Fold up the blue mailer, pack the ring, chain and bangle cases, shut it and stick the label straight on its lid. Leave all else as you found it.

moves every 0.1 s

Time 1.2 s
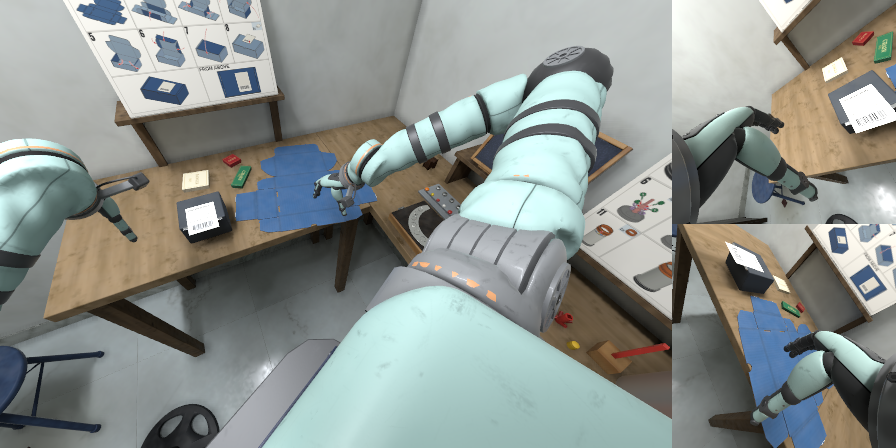C552 R502618359500600500423500564081t513490603i518589604m503590605e580531335 L401595319500600500577500436080t513510603i518411604m503411605e403572234 E450549

R501498498 L500498498
E510500
E534502
E567504
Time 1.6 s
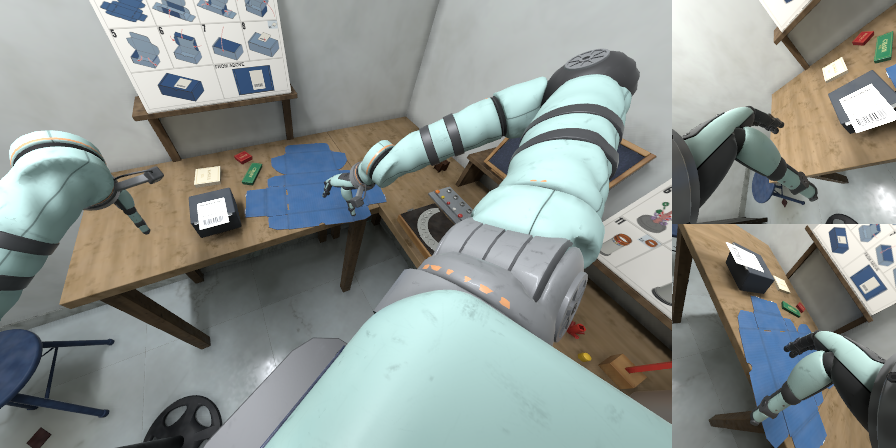C553 R513618358500600500428500570081t513490603i518589604m503590605e588531328 L409595327500600500571500430080t513510603i518411604m503411605e404572241 E454550

E599505
E621506
E629506
E620506
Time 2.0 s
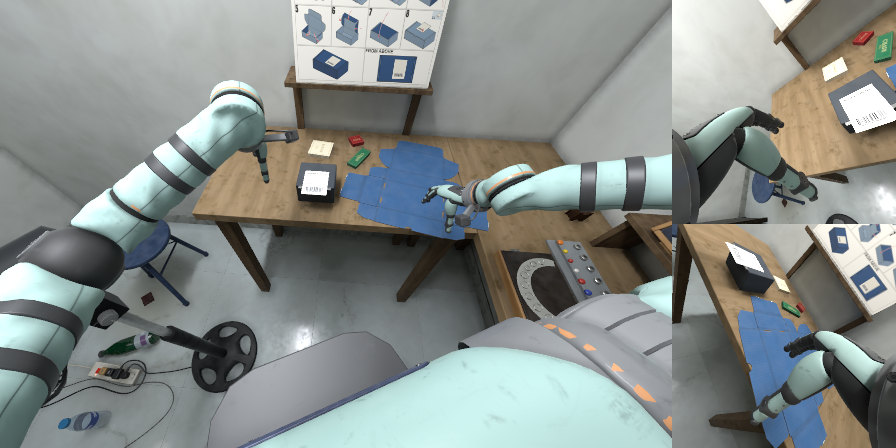C555 R574617336500600500472500596081t513490603i518589604m503590605e626530273 L468594360500600500528500404080t513510603i518411604m503411605e422571288 E484551

E597505
E562503
hold
hold
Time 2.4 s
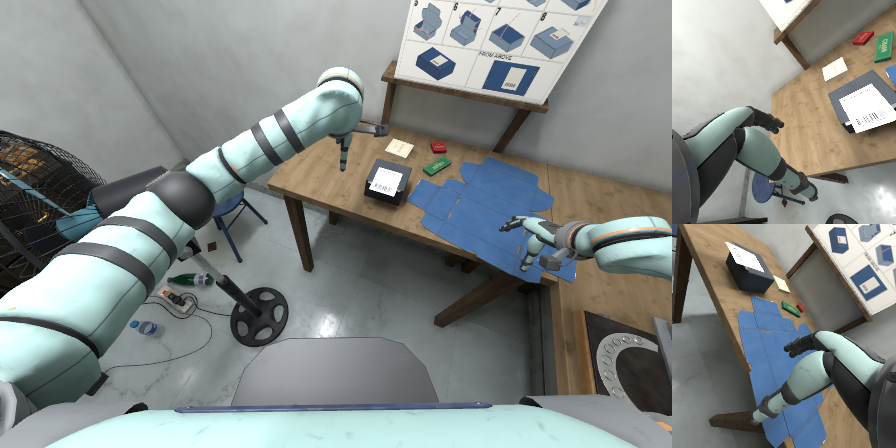C556 R600617313500600500499500600081t513490603i518589604m503590605e633530238 L505594364500600500501500400080t513510603i518411604m503411605e441571307 E500552

hold
hold
hold
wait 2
R500493498e501499497 L499494499e503499498
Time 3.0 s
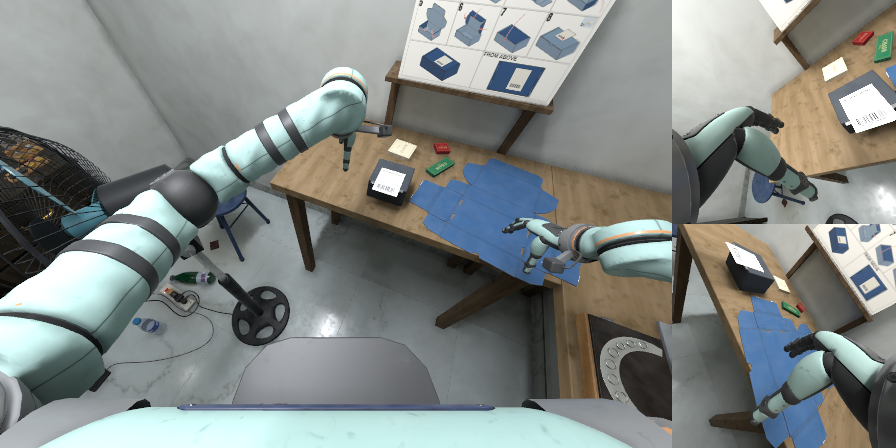C556 R601617312500600500500500600081t513490603i518589604m503590605e633530237 L506594364500600500500500400080t513510603i518411604m503411605e442571307 E500552

R500484498e503497493 L499485498e507496494
R500477497e503491492 L499477498501500500500e510490491
R500473496e503486493 L499475498e511487490
R499474497e503488493 L499477498e512488490
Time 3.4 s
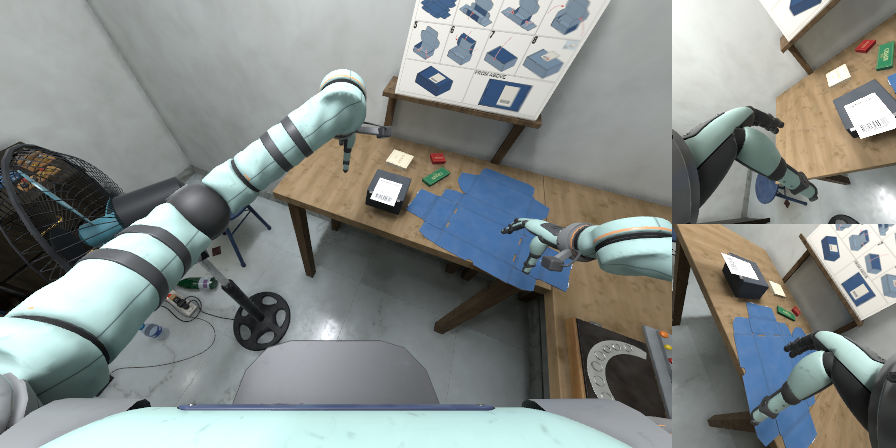C554 R601616315500600500500500600081t513490603i518589604m503590605e634535237 L506593367500600500500500400080t513510603i518411604m503411605e445576307 E500552

R499480498e503494494 L499481499e513492489
R499488499e503499496 L499489500e515499489
L499497500500500500500e513506491
Le508506496
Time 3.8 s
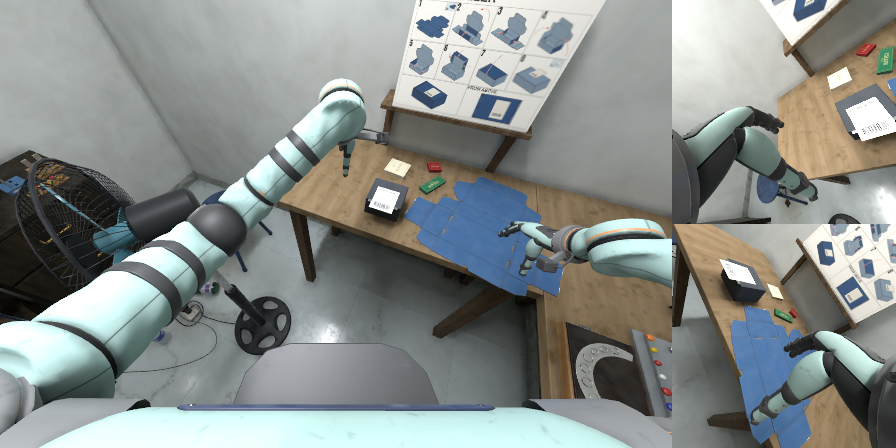C554 R601618317500600500500500600081t513490603i518589604m503590605e635539237 L506596369500600500500500400080t513510603i518411604m503411605e451581305 E500552

L499499499500500500500
hold
hold
B502499498
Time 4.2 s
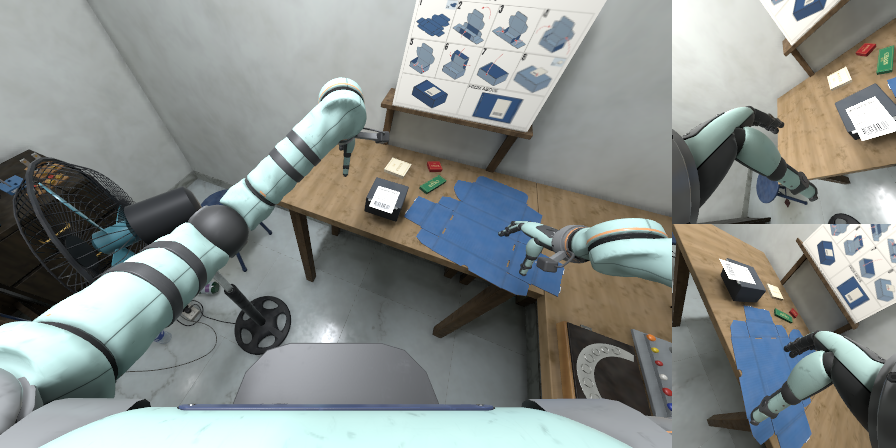C554 R601618316500600500500500600081t513490603i518589604m503590605e635538237 L506595369500600500500500400080t513510603i518411604m503411605e451582304 E500552

B508493488
B517483473
B526473458
B533466447
